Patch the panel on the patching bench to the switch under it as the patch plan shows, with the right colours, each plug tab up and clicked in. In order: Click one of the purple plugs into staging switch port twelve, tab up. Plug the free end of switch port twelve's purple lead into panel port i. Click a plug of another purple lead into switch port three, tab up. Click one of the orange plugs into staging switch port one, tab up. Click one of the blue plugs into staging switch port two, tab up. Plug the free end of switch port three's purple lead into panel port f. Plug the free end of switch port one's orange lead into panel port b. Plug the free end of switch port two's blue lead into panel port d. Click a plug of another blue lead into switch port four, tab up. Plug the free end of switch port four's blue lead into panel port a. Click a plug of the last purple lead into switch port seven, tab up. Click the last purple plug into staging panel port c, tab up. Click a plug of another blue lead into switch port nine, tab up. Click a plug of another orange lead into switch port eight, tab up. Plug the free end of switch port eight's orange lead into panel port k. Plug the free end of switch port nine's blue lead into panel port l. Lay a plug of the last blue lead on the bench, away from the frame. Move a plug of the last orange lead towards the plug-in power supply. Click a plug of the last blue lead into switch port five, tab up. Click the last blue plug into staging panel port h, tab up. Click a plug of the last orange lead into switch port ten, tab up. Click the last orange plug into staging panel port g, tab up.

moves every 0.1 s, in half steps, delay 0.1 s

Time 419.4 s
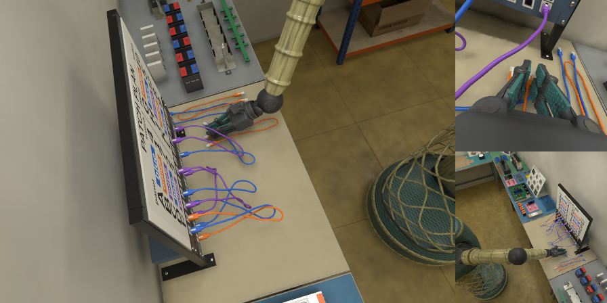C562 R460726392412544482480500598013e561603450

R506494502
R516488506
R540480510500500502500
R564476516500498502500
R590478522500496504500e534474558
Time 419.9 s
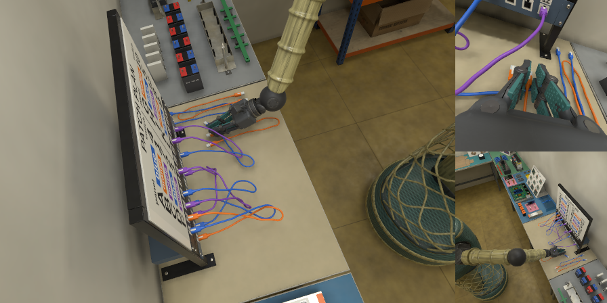C562 R466723394412544482480500598013e565599456

R606482522e536476560
R612480506500496504500e534476550
R610478486500494502500e528476532
R606474464500494502500e518474508
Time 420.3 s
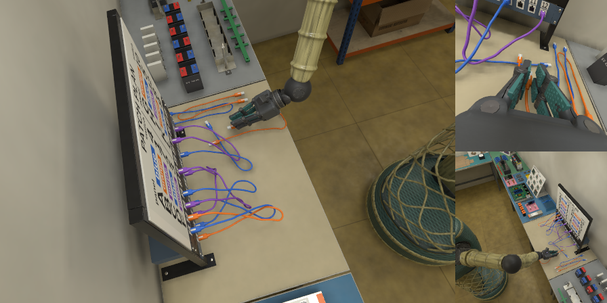C562 R488719396411542479477500597013e572594466

R596468448498496502500e510474492
R570462438498494504500e504472476
R538456434500492504500
R492446432500488502500
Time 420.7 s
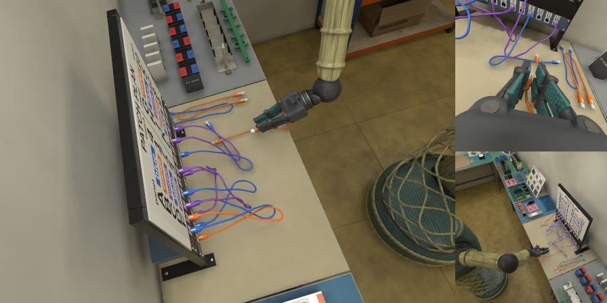C562 R504713387411540476474500597013e573590464

R454438430500486502500e506464468
R434438432498486502500e504468466
R428444432498488502500e498476462
R426462440498494504500e488492456
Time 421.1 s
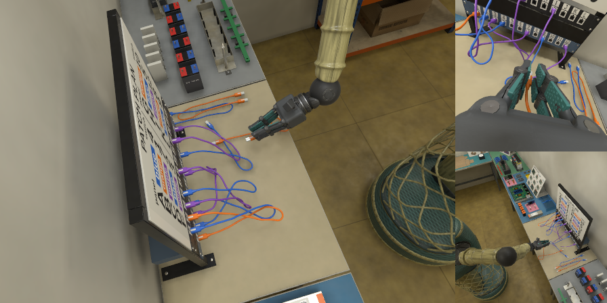C562 R495699371414538467464500593013e574581455

R424482450e478504446
R420500458500504502500
R420506462500508502500
R422512466498510504500e466526438
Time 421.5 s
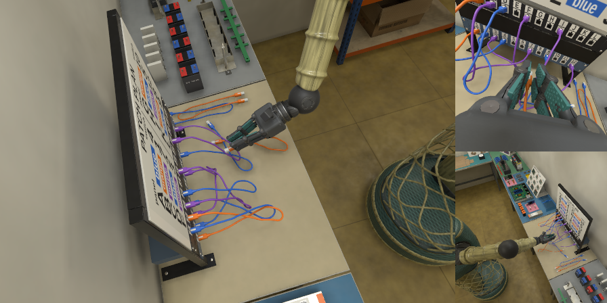C562 R478696361413536467465500594013e568583443

R424516472498510504500e468530440
R428520484500510504500e472532450
R432524496500508502500e474536460
R440520500498506502500
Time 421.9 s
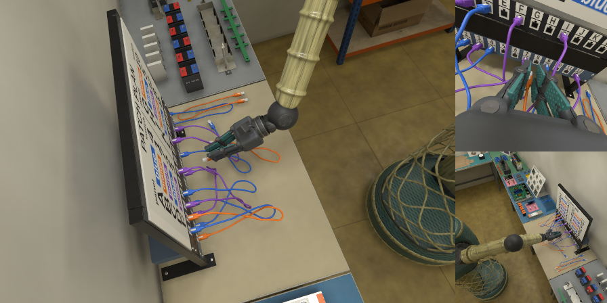C562 R464699356410534472471500596013e563588434

R448516500500506502500
R464510498
R478502494
R492498496
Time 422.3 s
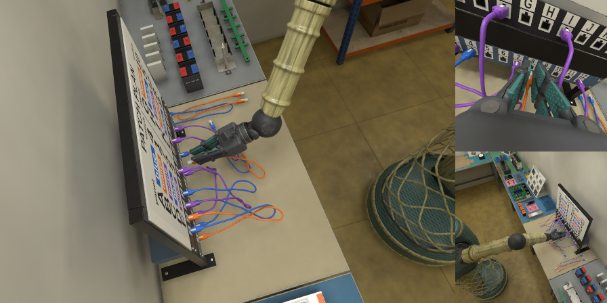C562 R453702356409533476474500597013e559594428

R496498500
hold
hold
hold
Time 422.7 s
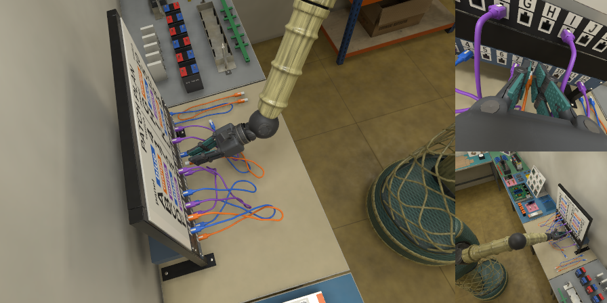C562 R451702355409533476474500597013e559594428

hold
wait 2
R498498498
R496498498
R496498498
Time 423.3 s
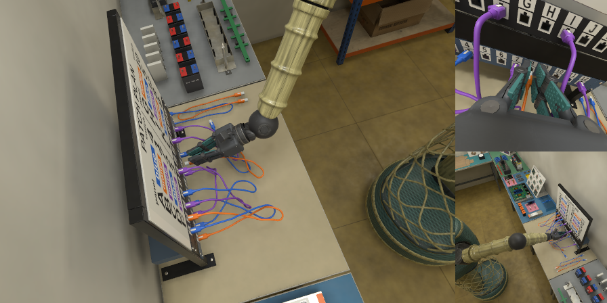C562 R451702355409533476474500597013e559594428

R494498498
R492498496
R492500496
R490500496
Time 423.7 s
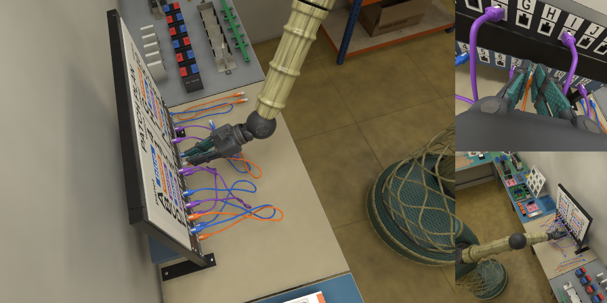C562 R449702355409533476474500597013e558595427

R490500498
R490498498e498502494
Re498502494
R494500498
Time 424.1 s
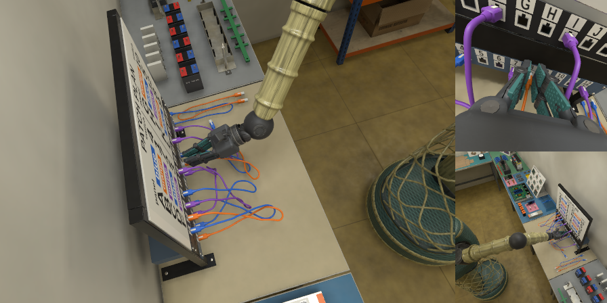C562 R447702354409533476474500597013e558595426

hold
hold
R486500494
R474502492
R470502490
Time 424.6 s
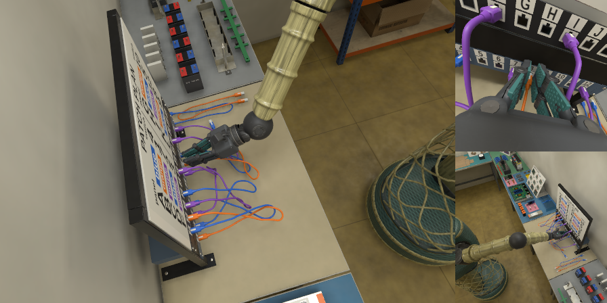C562 R447702354409534476474500597013e558596425

R472504492
R478504494498500504500
hold
R480504494
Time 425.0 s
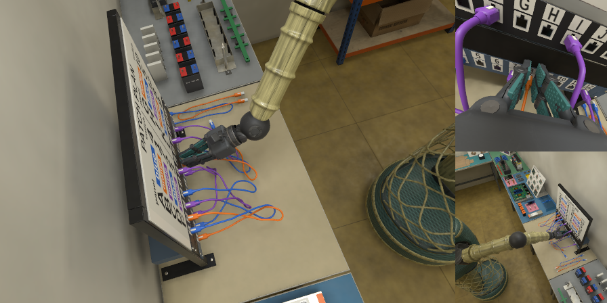C562 R445702354409535476474500597013e558596425

hold
hold
R492502496e498504498
R502500500e500500502
R504500500
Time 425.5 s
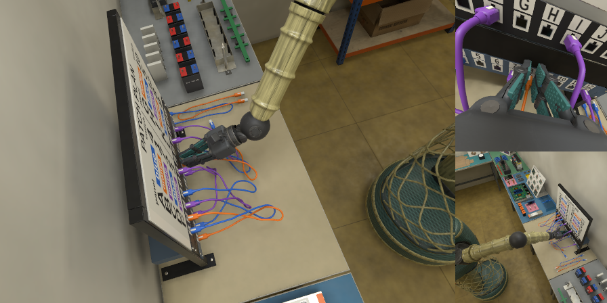C562 R445702354409534476474500597013e558596424

hold
R502498500
hold
hold
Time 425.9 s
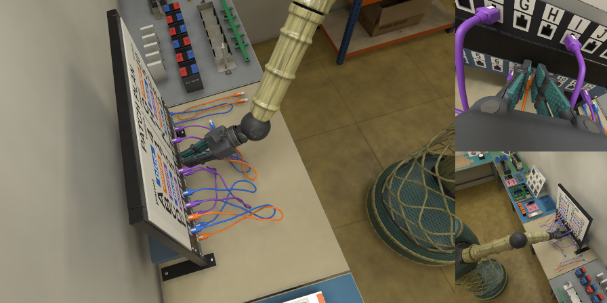C562 R445702354409533476474500597013e558596425

hold
R502498500500500500512
hold
hold
hold
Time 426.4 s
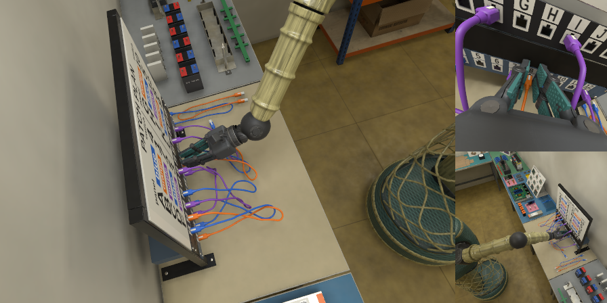C562 R445702354409533475474500597025e558596425

R502500498
hold
hold
hold
R508492500500502500500
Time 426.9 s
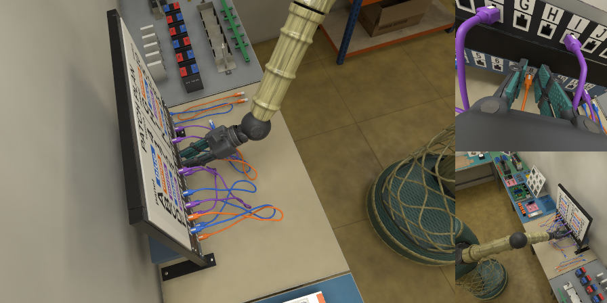C562 R446702354409533476474500597025e558596425

R520484504500504500500
R544474510500508500500
R570468514500514500500e526448498
R594464518500516500500e534436498
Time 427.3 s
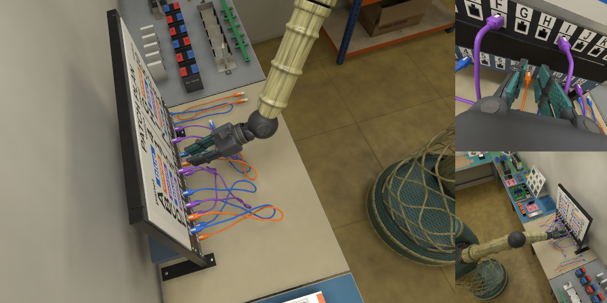C562 R454698356408533481480500598025e561589426

R606468524500516500500e536438502
R604476536500522500500e532446502
R592486548500530500500e526458492
R572500562502538500500e516472482
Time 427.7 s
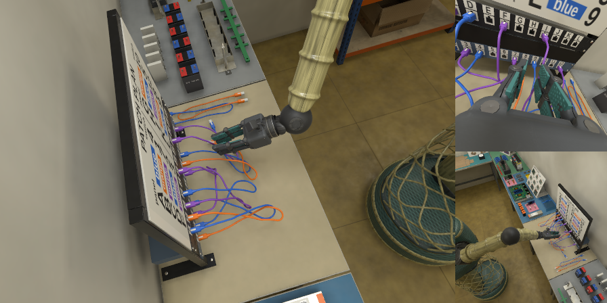C562 R474693362406533492492501600025e567579426

R550512574502546500500e504490476
R532522578500552500500e492506470
R518532576500554500500
R500542570500556500500
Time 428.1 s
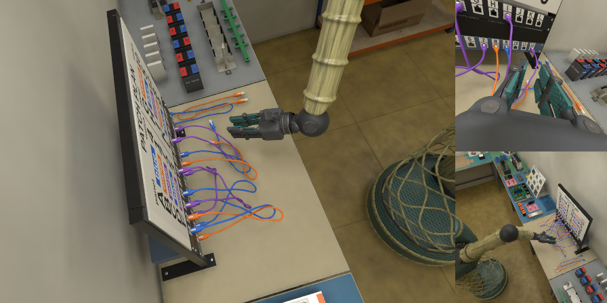C562 R484697379410533528530501595025e567578421

R484548564502554500500
R474552558502554500500
R466552550500552500500
R454548534500548500500e466570458
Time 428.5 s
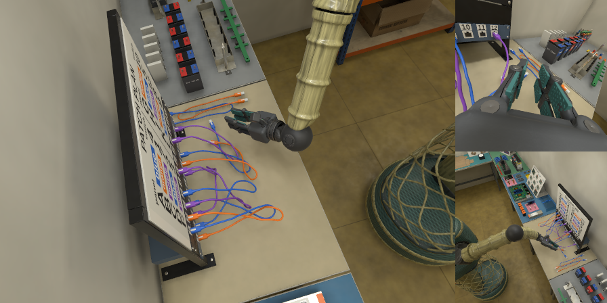C562 R479707392427533560564501577025e560590415

R444542518500542500500
R438536504500538500500
R438530500500534500500
R452522500500524500500
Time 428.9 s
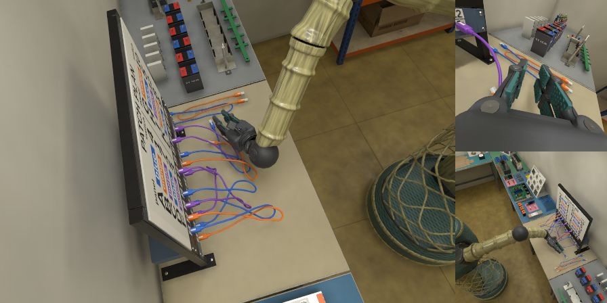C562 R466715394448533578583500555025e553607405

R472514500500514500500
R488504498500508500500
R496500498
R498500498
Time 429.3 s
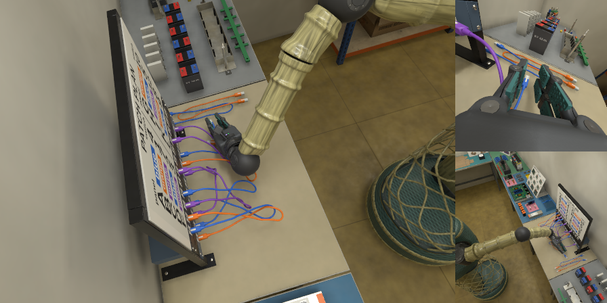C562 R462717394454533582587500549025e551612403

hold
hold
hold
R504500500500492500500
R510500498500484500500
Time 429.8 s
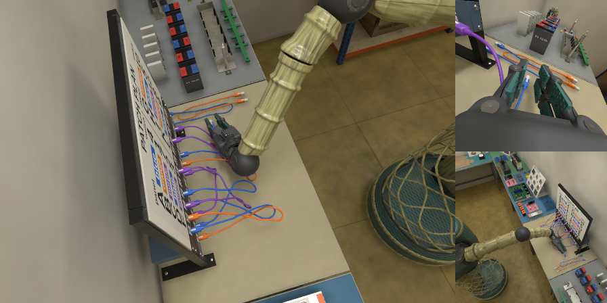C562 R462717394453533582587500549025e552612403

R518502494500472502500
R522502490500460502500
R524504486500452500500
R522504482500450498500
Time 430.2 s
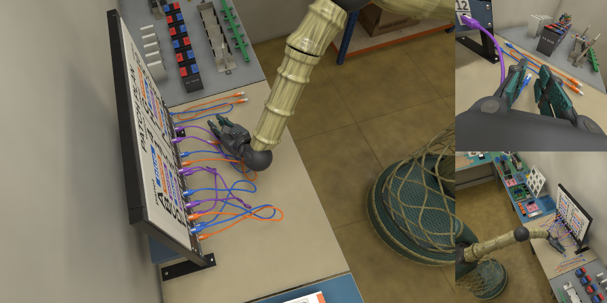C562 R466718393435533569573500569025e554604408

R514504476500450498500
R504504470498448500500
R498502466498450500500e508480526
R496502466500454500500e506484522
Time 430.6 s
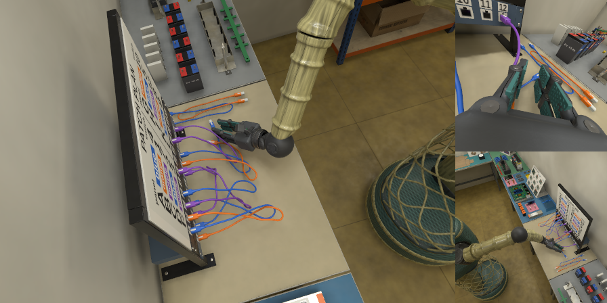C562 R468719388416533544546500589025e556599413

R496500472500466500500
R498500486500480500500
R498500492500490500500
hold
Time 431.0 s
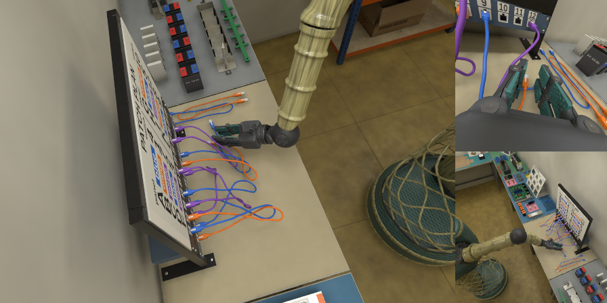C562 R467719382408533521522500598025e557596417

R500498496500498500500
hold
hold
R500500500
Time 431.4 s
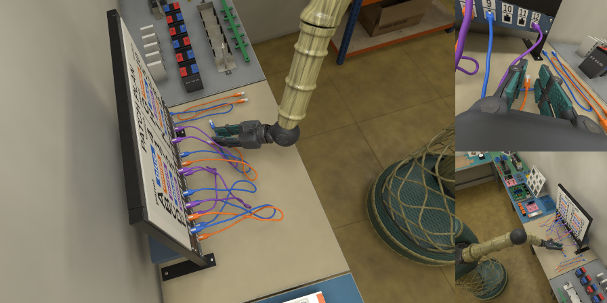C562 R467719382408533519520500598025e557596418

hold
hold
R498502500500494500500
R494506502502488498500
R488512506504480496500
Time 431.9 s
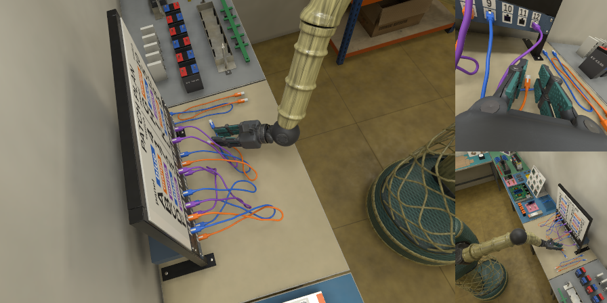C562 R466720382407533517518500598025e557597419

R484518508504476496500
R488522506504478496500
R492520504502484496500e496520538
R496514502e496522540
